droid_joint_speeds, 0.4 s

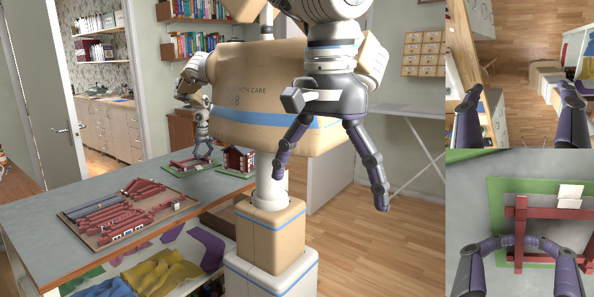R joints -43 65 -116 48 64 -6 120, -251 -632 34, 0 -5 -100, 99 -15 1, 10, tips 0 -14 130, 0 13 130. L joints 127 -13 110 84 84 37 -67, 408 391 398, 0 0 -100, 0 -100 0, 126, tips 0 75 146, 0 -74 147. Torso joints 629. Base. Camera 769 570 575, -67 -68 -30, -70 71 -5

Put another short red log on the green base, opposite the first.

[0.00, -0.03, 0.02, -0.04, -0.02, 0.01, 0.02, 0.94, 0.000, -0.031, 0.017, 0.000, 0.048, 0.029, 0.00, 0.00, 0.00, 0.00, 0.00, 0.00, 0.00, 0.00, 0.000, 0.000, 0.000, 0.000, 0.000, 0.000, 0.000, 0.000, 0.000, 0.000]
